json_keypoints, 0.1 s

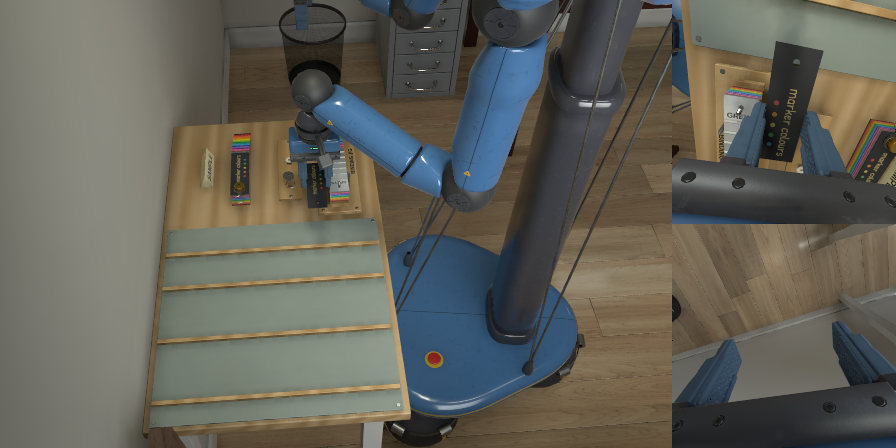R 448 -455 94, 0 0 -100, 0 100 0, 94. L 374 87 72, 0 1 -100, 99 13 0, 38. Base. Camera 260 1079 1121, 5 -64 -77, -100 -6 -1
{"right": {"points": [447.8, -454.6, 213.9, 447.7, -511.6, 93.9, 447.7, -397.6, 93.9]}, "left": {"points": [374.3, 85.6, 192.4, 403.1, 90.4, 72.5, 345.8, 82.7, 72.4]}, "base": [0.0, 0.0, 0.000]}

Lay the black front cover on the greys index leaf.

{"right": {"points": [447.9, -454.6, 213.8, 447.8, -511.6, 93.8, 447.8, -397.6, 93.8]}, "left": {"points": [351.6, 46.9, 190.7, 378.6, 50.7, 70.8, 325.3, 43.2, 70.6]}, "base": [0.0, 0.2, 0.000]}
